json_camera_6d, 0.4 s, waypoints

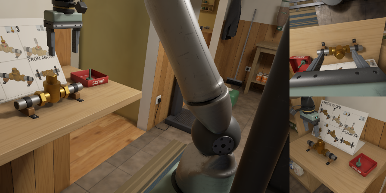R -263 -150 797, -13 91 38, -57 25 -78, 80. Camera 1297, 12 -92 -38
{"arm": {"position": [-0.263, -0.150, 0.797], "rotation": [0.814, 0.317, -0.486, -0.566, 0.252, -0.785], "gripper": 0.080}}

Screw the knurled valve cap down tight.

{"done": true}
